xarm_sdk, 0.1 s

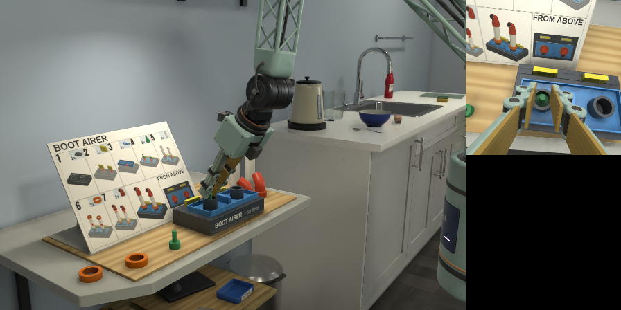R 759 -3 121, 50 -29 -82, -51 -86 -1, 26. Base. Camera 486 1211 518, 17 -96 -24, -99 -17 0
arm.set_servo_cartesian([759.5, -2.7, 121.0, -179.6, -35.1, -30.6])
arm.set_gripper_position(125)
base.move(0.0, 0.0, 0.0)

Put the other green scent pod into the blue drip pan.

arm.set_servo_cartesian([754.9, 4.0, 142.0, -179.6, -35.1, -30.6])
arm.set_gripper_position(126)
base.move(0.0, -0.2, 0.0)
